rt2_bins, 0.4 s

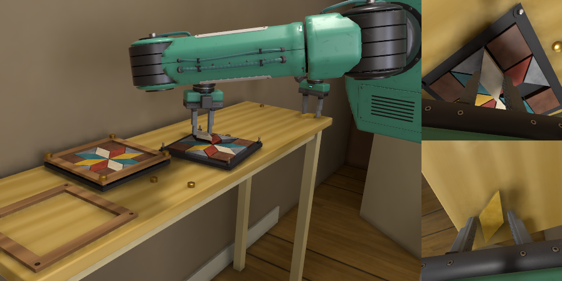R 509 -480 880, -1 0 -100, 99 -11 -1, 52. L 586 94 912, -1 1 -100, -56 -83 0, 37. Base. Camera -171 976 1280, 60 -73 -33, -76 -64 4

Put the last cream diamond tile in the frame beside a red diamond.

0 128 128 128 128 128 128 135 128 128 119 127 126 128 193 128 128 128
